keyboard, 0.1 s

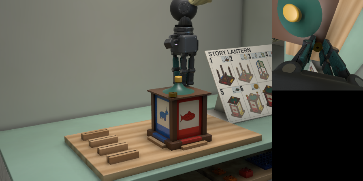R 150 229 1146, 0 100 -1, -45 1 89, 22. Camera 430, -1 22 97, 100 3 0

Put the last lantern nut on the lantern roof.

> e8 z12
